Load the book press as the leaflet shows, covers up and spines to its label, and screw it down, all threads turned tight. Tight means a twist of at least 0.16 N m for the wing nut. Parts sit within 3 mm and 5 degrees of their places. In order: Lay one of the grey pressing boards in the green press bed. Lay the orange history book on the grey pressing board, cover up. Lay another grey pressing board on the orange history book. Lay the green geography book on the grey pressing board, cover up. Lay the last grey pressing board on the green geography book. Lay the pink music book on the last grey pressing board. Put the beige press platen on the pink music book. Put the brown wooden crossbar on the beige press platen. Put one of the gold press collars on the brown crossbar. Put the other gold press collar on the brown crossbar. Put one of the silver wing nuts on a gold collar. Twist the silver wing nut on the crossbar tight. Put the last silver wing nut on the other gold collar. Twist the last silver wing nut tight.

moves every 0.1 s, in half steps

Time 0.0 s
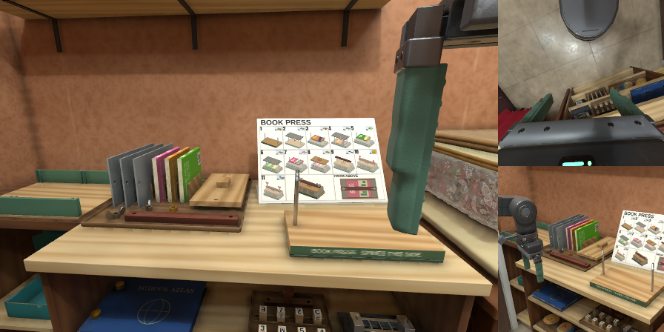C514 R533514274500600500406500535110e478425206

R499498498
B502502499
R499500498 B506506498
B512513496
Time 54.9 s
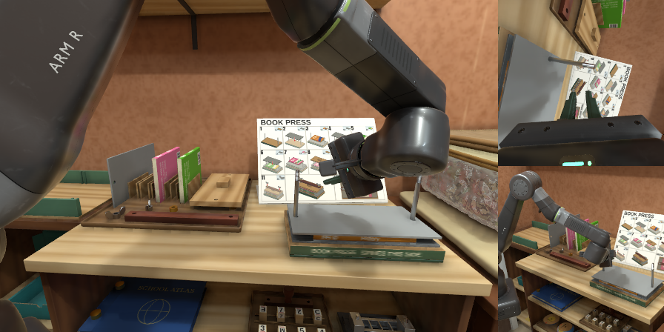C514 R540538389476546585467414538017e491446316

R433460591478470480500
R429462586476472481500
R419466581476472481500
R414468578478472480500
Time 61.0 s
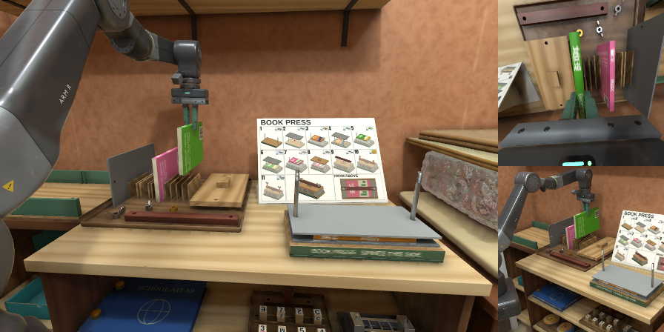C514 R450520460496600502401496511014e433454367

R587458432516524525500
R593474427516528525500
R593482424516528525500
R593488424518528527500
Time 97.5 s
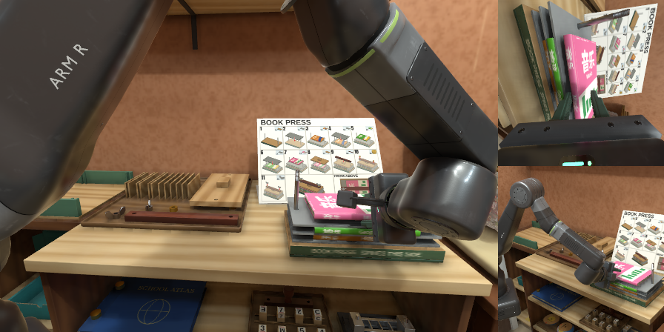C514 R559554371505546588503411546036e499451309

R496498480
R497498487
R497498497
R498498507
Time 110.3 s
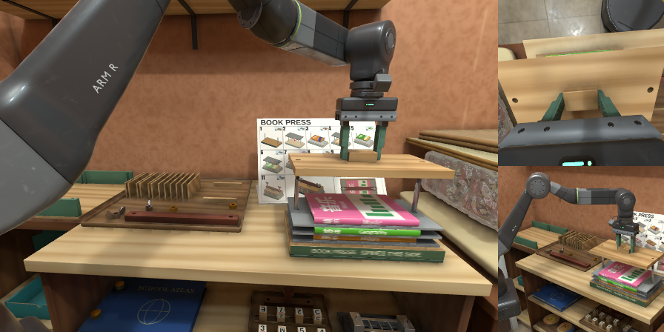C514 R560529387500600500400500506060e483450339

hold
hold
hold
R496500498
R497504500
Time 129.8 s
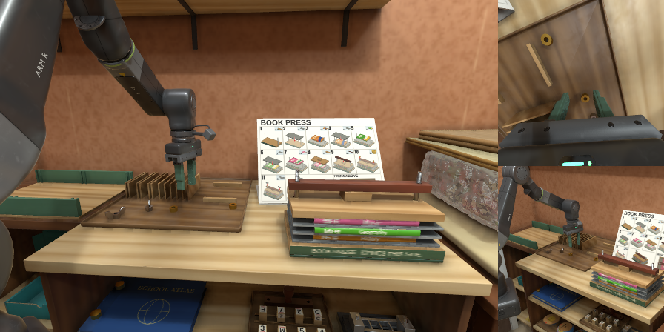C514 R451558423500600499467500406045e432442353

R424522509501504502500
R449514504500504500500
R476506499
R493500498
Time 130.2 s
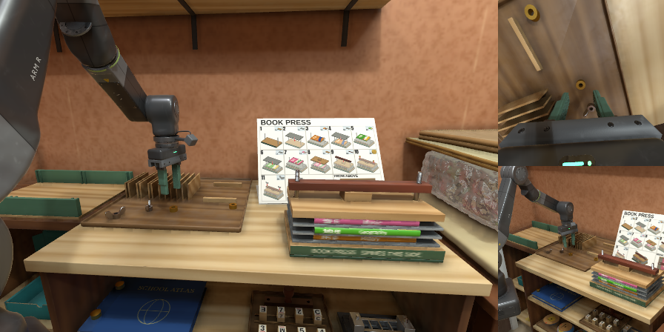C514 R441561424500600499464500407045e427443355

R500498497
hold
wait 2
R503498497
R505498496
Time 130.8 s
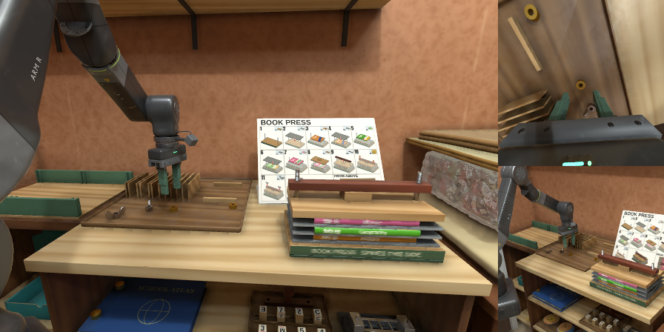C514 R442561424500600499465499406045e427443355

R503498495
hold
hold
hold
R500498497501500502488
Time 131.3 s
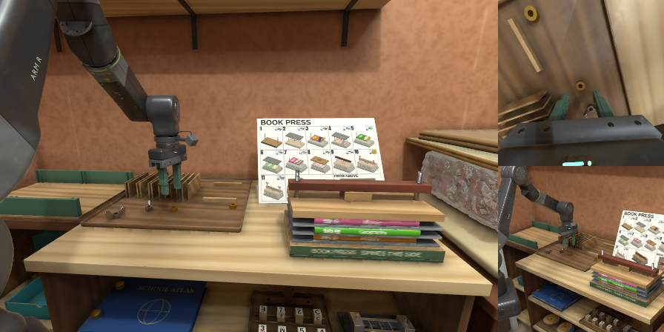C514 R442561424500600499465500406045e427443355

hold
hold
hold
hold
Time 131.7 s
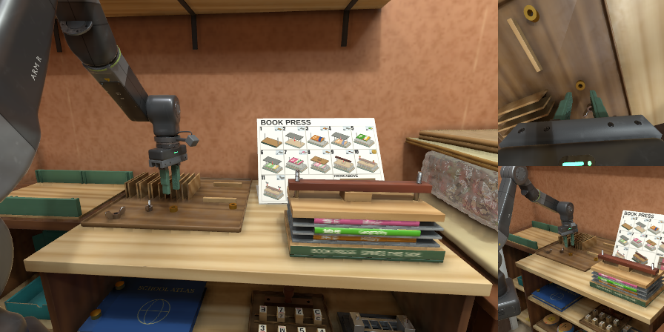C514 R442561424500600500465500406033e427443355

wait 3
R502520499
R502544499500500497500
R502556499
R500554500
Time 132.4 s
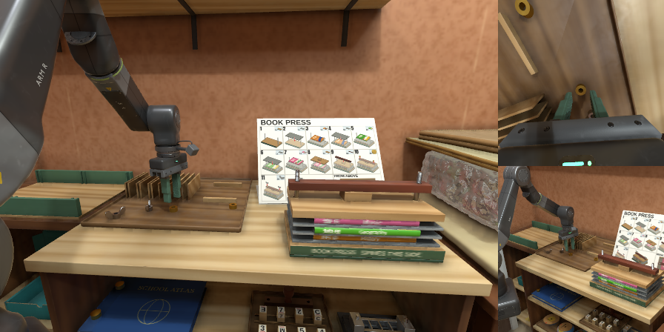C514 R442569424501600500465500406033e427446359

R502542499
R502528496
R502512496
R500502497
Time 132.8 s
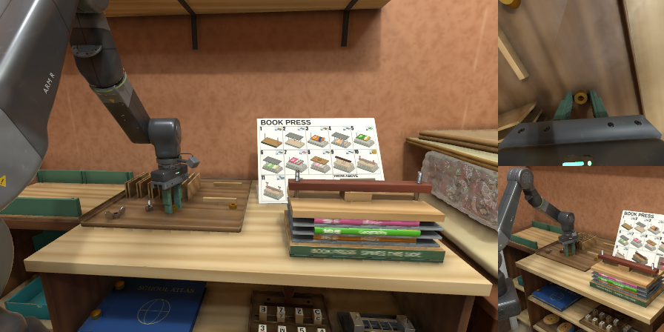C514 R442577424501600500465500407033e427450363

hold
hold
R502498499501500502467
hold
hold
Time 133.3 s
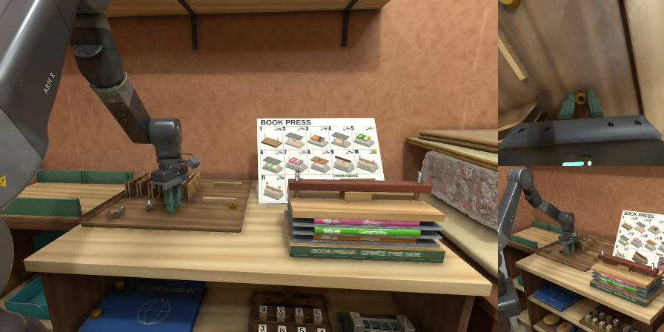C514 R442577424500600500465500407022e427450363

R499498498
hold
hold
hold
R500472497
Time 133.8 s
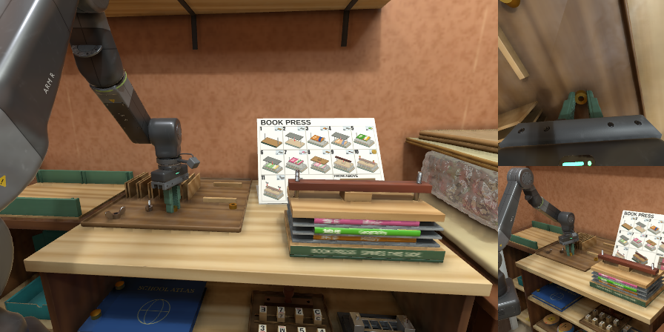C514 R442577424500600500465500406022e427450363

R503444497
R515422493500502500500
R532412486499508498500
R560418475497516500500
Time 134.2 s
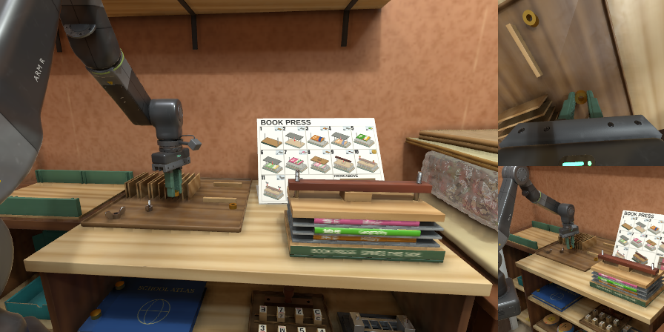C514 R445561423501600500462500407022e428442354

R587430466498522501500
R600440463498524501500
R601446459497526500500
R603450458499526498500
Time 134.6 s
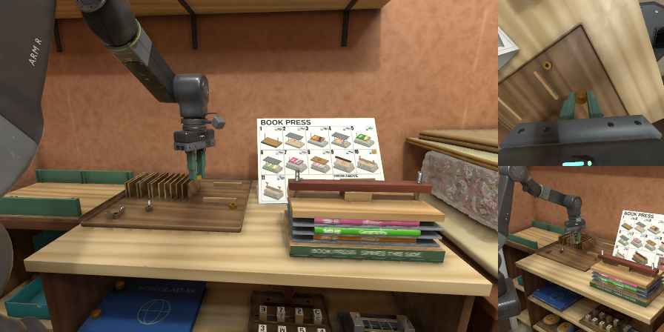C514 R466548415499600499446499416022e437437345

R604452456500526500500
R604452456500526500500
R604452456499526498500
R604454456499526498500
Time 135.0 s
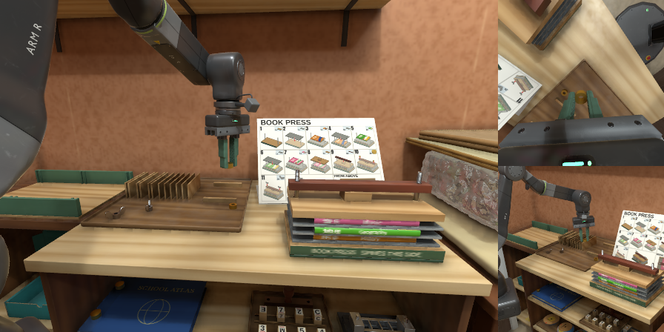C514 R488537406499600499431498428022e446434337

R603454455499526498500
R603454455502528499500
R603458455502528499500
R600468454500526497500
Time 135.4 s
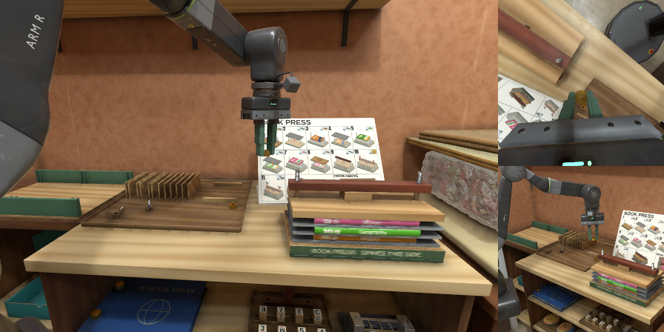C514 R511528396499600500417499444022e454434333

R593480458500524497500
R564502470502516499500
R534526482500508500500
R512536492499504498500
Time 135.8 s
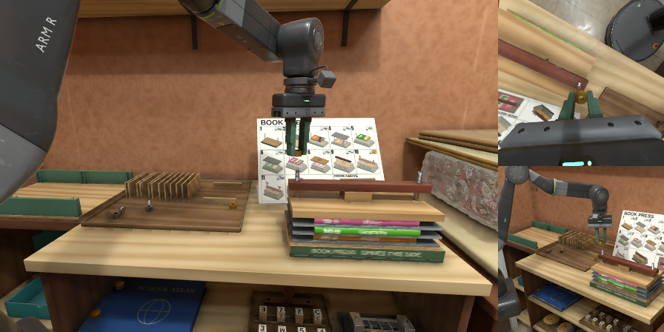C514 R526528389499600500411499455022e461436332

R503534497
R497520500
hold
hold
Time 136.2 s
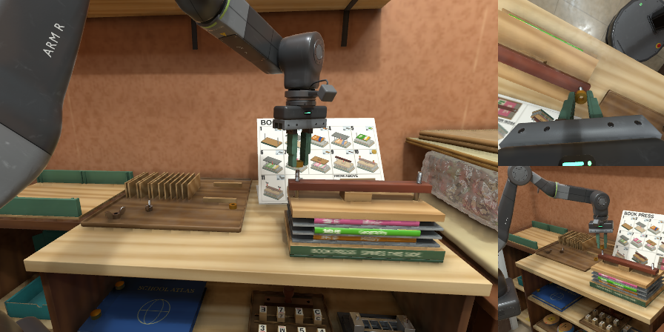C514 R527533389500600500410500456022e462437334

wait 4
R497498500
hold
hold
hold
R499504498
R499508498
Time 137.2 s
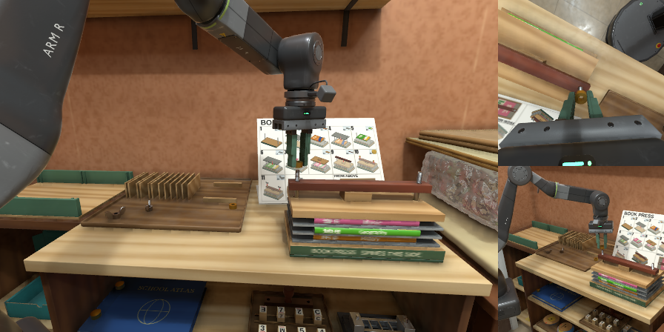C514 R526534389500600500410500456022e462437334

R499510498
R499506498503500500500
R499506498
R499506498
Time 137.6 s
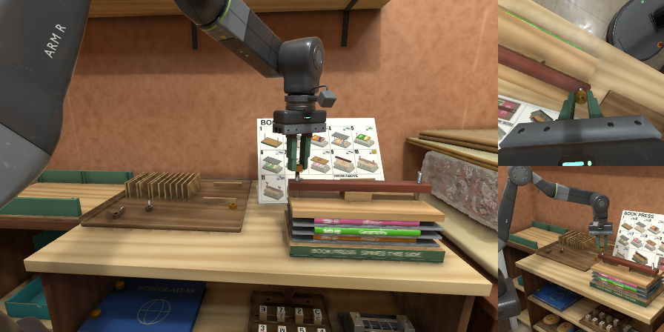C514 R527536389500600501410500456022e463437334

R499508498
hold
R499500498
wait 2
R499512498
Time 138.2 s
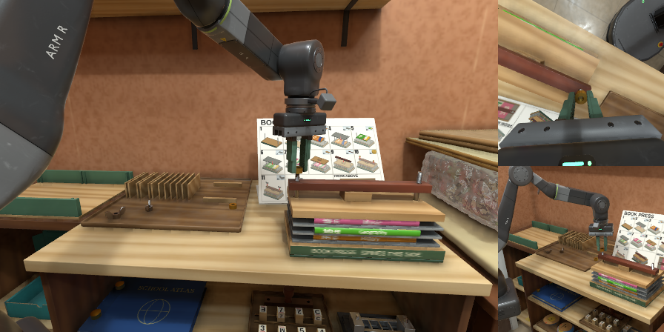C514 R527537389500600501410500456022e463438335

R499524498
R499524498
R499516498
hold
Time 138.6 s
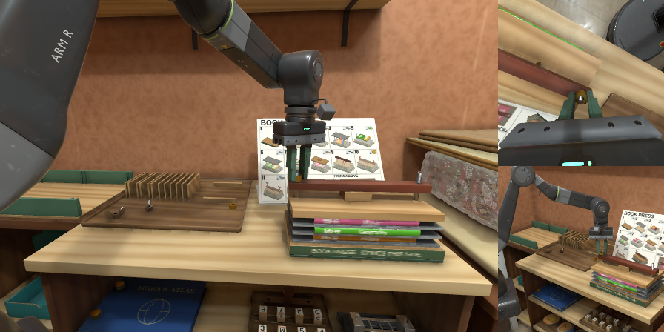C514 R527542389500600501410500456022e464439336

hold
hold
R497500500500500500513
hold
R499498498
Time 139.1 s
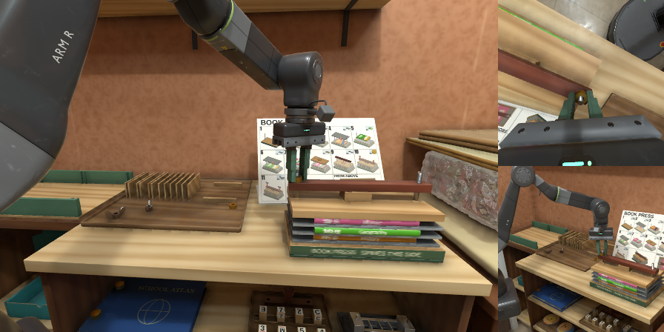C514 R527542389500600501410500456022e464439336

hold
hold
hold
hold
hold
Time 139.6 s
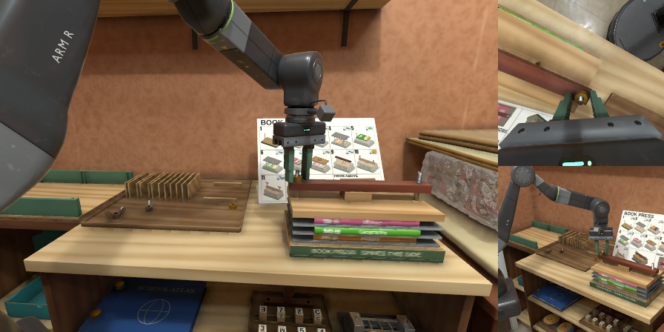C514 R527542389500600501410500456035e464439336

R499470498
R496444501
R481436518503494500500
R467452541504488502500
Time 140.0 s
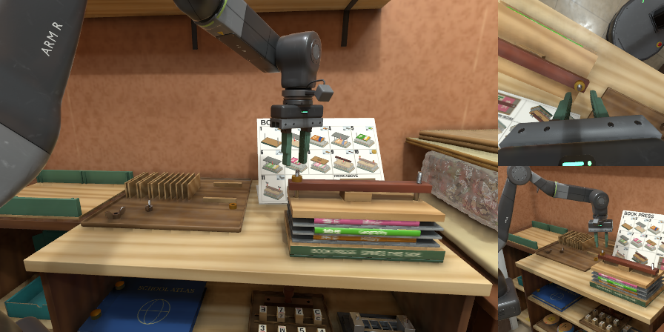C514 R525533391500600502411500454035e461437334

R447494561505480506500
R429540573506474508500
R420562576508472506500
R417566573509474508500
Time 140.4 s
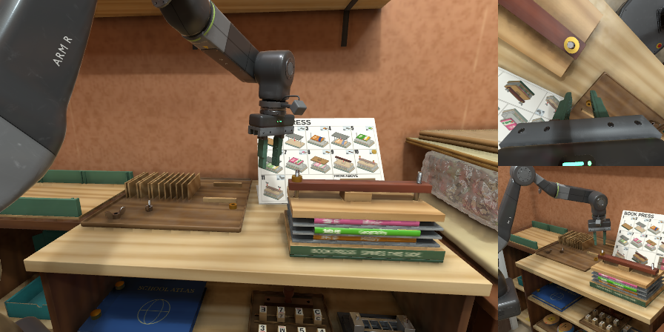C514 R509540408494600506422499437035e458439341

R418568570509474508500
R420570570509474508500
R425566566509476508500
R431558558508478506500
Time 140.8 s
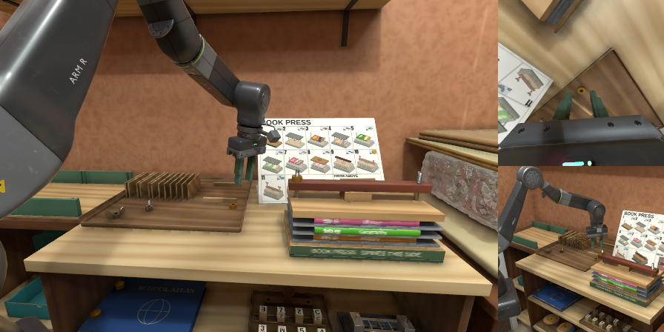C514 R493555423487599510435499424035e456446352

R445544544507482505500
R462530529505488503500
R483514514
R495504504501498502500
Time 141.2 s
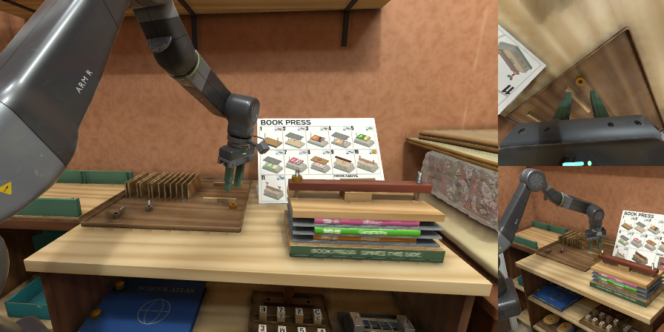C514 R486561429484598511442500419035e454450358

hold
hold
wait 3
R500520497
R500544497
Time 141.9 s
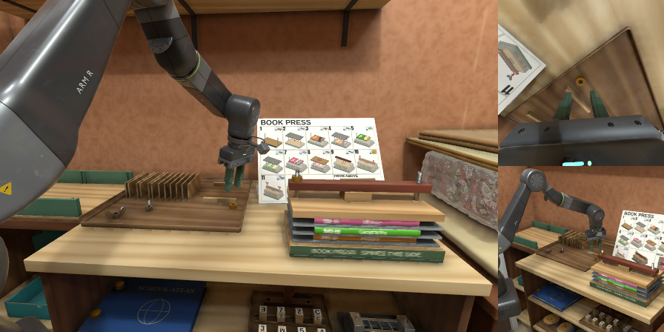C514 R486563429484598512442500419035e454450359

R500556497
R502554499
R500544497
R499528498
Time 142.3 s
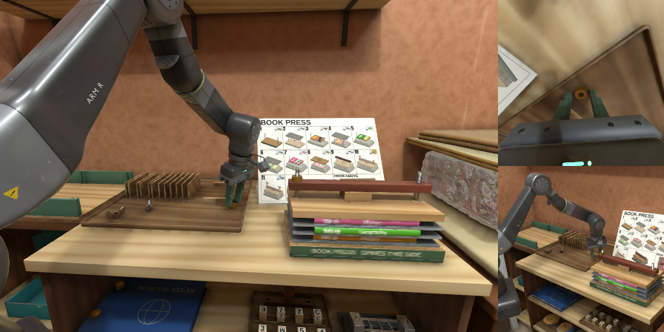C514 R486574429483598511442500419035e456456364

R499512498
hold
hold
hold
R500498497499500498466
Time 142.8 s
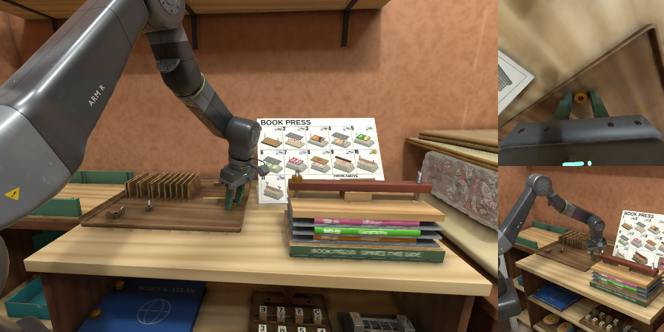C514 R486576429484598512442500419035e457456365

hold
hold
hold
hold
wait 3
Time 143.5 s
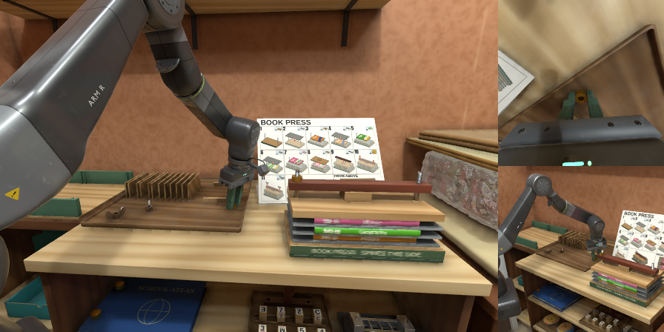C514 R486576429484598511442500419023e456456365

R500474500
R502446499
R510422494500506500500
R527412488500512500500
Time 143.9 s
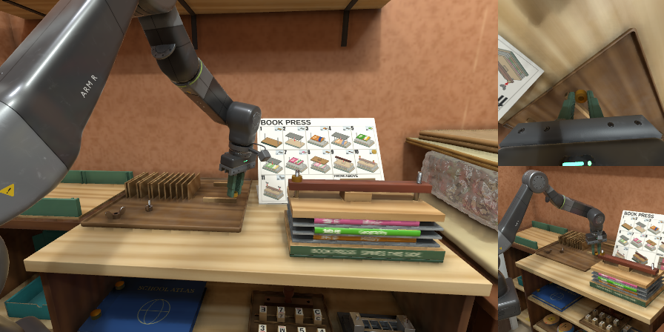C514 R488564429485598511439500421023e455452360

R556418479500522500500
R582430470498532501500
R598442464497538503500
R604450462497542500500
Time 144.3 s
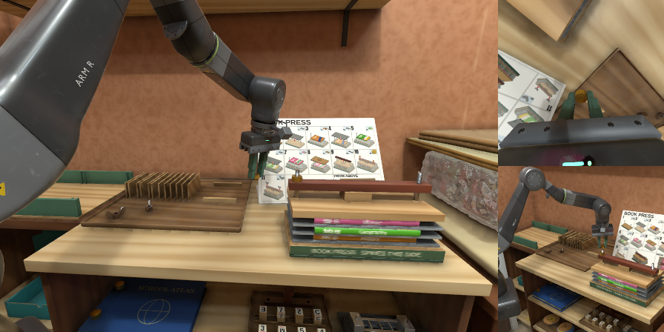C514 R506549422487598514422498438023e460447352

R605454461497542500500
R605458461497542500500
R605460461498542501500
R604462459500542500500
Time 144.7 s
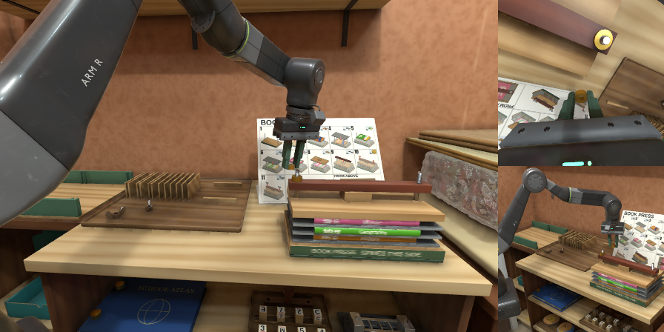C514 R530540413491598516406497466023e469447347

R606460458499542498500
R604460456499542498500
R604462456499544498500
R606464455499544498500
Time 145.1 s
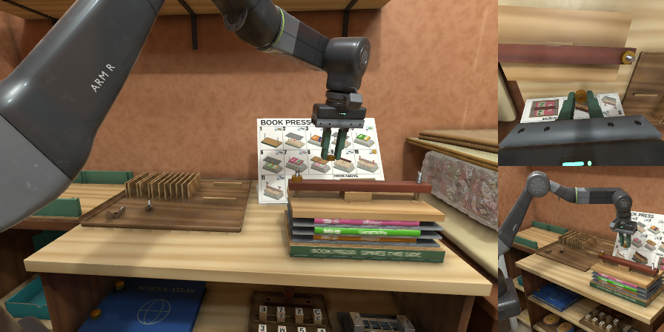C514 R553532404497599517400497499023e479450343

R606464455500544497500
R605466453500544497500
R603466452500544497500
R603472452503544497500
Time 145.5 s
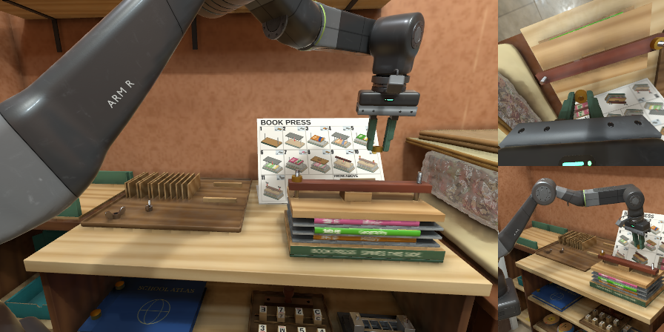C514 R576525393504598517405498532023e490457340

R601486452502542496500
R590500455502540496500
R559520471502528496500
R528534484500514497500
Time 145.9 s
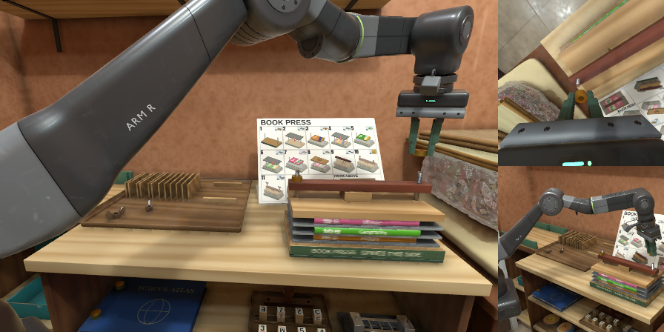C514 R593527385510598517416500554023e501466339

R508538494
R499532498
R497516500502500499500
hold
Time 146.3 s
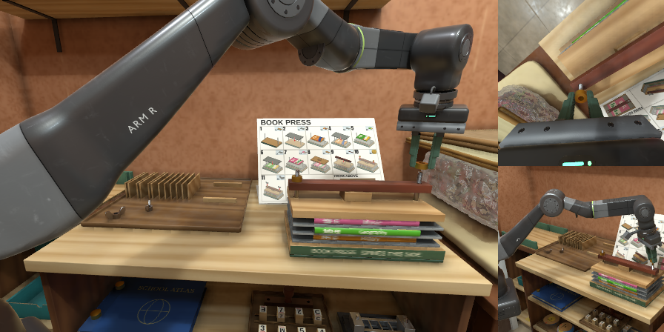C514 R594533385511598517417500556023e502467339

R496498498
hold
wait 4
R496496501
hold
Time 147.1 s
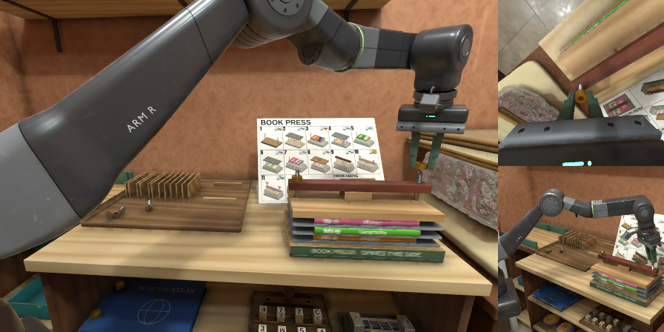C514 R594533385511598517417500555023e502467339

hold
hold
R499502498
R500506500
R498508501
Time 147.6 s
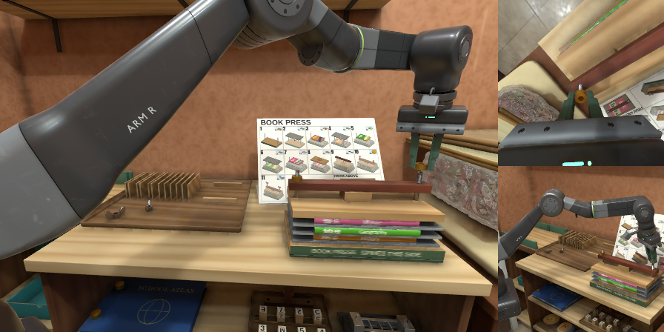C514 R594534385511598517417500555023e502467339

R497506500
R496506498
R496506498
R497506500
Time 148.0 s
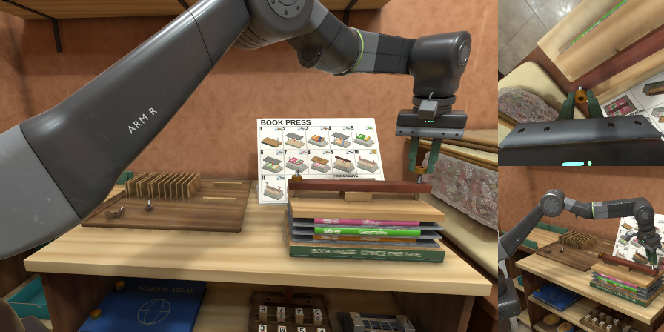C514 R594536385511598517417500555023e502467339

hold
R497500500
hold
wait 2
R499510498
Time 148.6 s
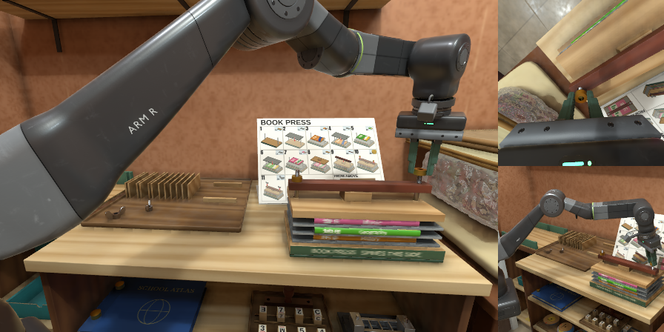C514 R594537385511598517417500555023e502468339

R499522498
R497524500
R496516498
R496506498
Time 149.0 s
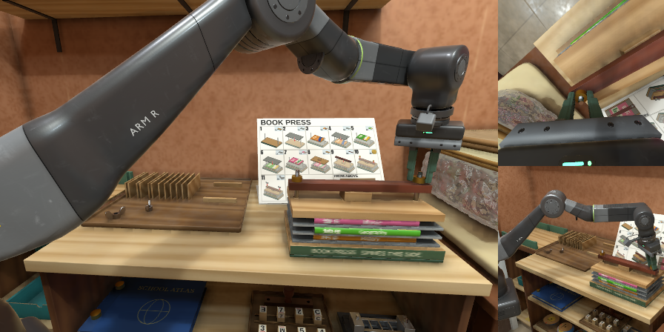C514 R594541385511598517417500555023e503468339

hold
hold
R497498500500500500511
hold
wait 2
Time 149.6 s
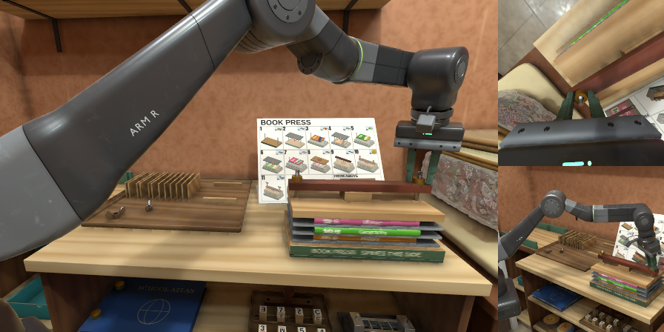C514 R594542385511598517417500555033e503469339

hold
hold
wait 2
R497472500500500500503
R494444500
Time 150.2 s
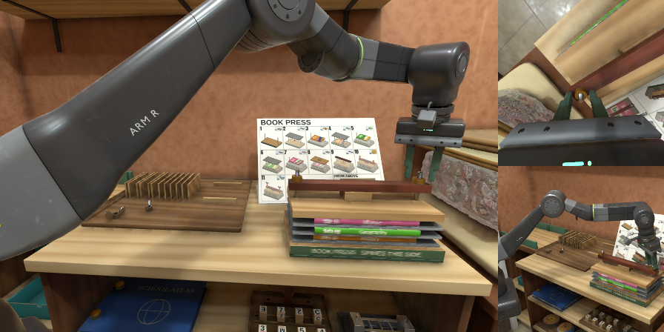C514 R594538385511598517417500555034e503468339

R480428504499496498500
R458432512497490500500
R424452522494482502500
R395478528493476504500
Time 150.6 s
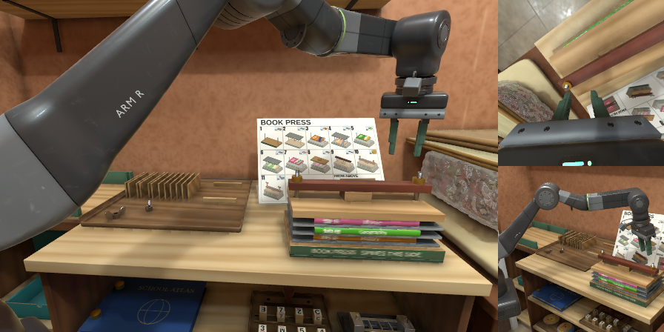C514 R582526389508599515412501547037e496461339

R381498533493474504500
R381510533493474504500
R382518531493472504500
R383520528494472502500
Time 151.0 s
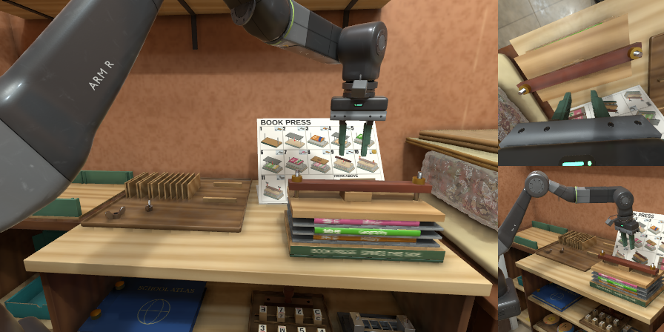C514 R556529396504599511404501528037e481449340

R383520528497474503500
R384522527497474503500
R383524526494474502500
R383524526494474502500
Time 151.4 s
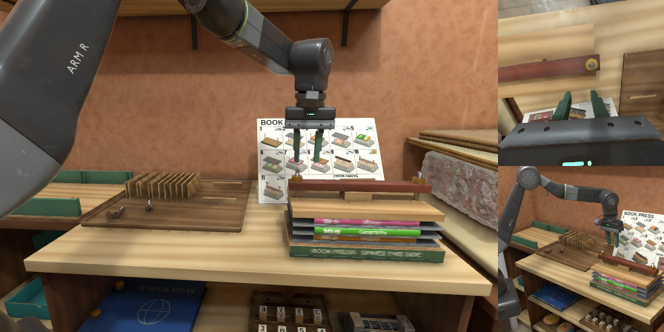C514 R531534403501600507400500508037e468442340

R384524524496474501500
R386526523497474500500
R384526524497474500500
R384526524496474501500
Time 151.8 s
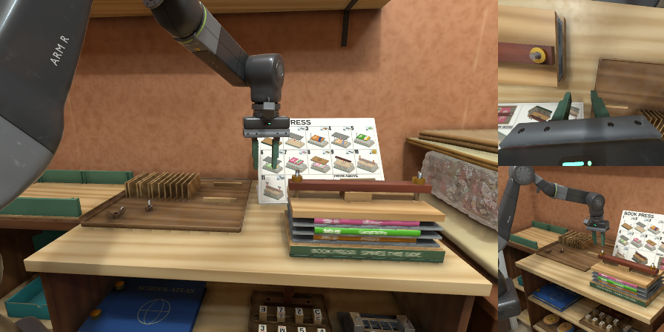C514 R506541409500600504401500488037e456439341

R386526523497474503500
R386526523498474501500
R385526522497474500500
R385526522497474500500
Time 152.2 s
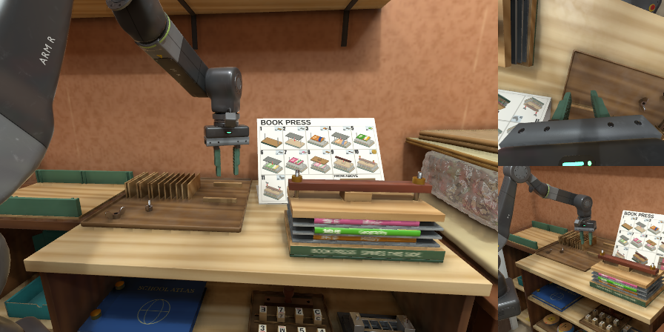C514 R481547414499600502405500468037e445438344

R386528520498474501500
R386528520500474500500
R385526519500472500500
R385526519498472501500
